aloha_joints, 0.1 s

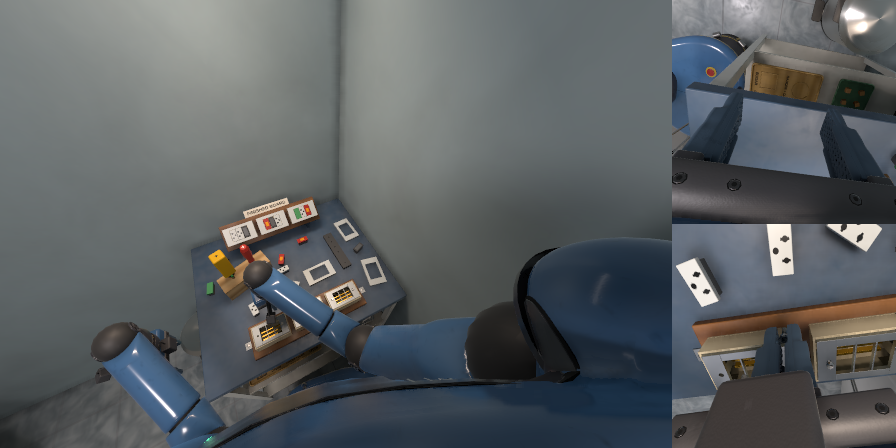R joints -43 17 89 -1 -106 31, 417 96 88, 1 -1 -100, 21 -98 1, 8. L joints 35 -4 117 0 -113 -115, 341 400 94, 0 0 -100, 99 17 0, 72. Torso joints 750. Base. Camera 103 -22 851, 60 -18 -78, -28 -96 0
[0.616, -0.070, 2.033, 0.002, -1.964, -2.014, 0.77, -0.751, 0.303, 1.550, -0.010, -1.852, 0.534, 0.08, 0.750, 0.000, 0.000, 0.000]

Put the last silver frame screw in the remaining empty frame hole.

[0.617, -0.070, 2.033, 0.003, -1.964, -2.015, 0.77, -0.861, 0.313, 1.546, -0.004, -1.858, 0.645, 0.05, 0.750, 0.000, 0.000, 0.000]
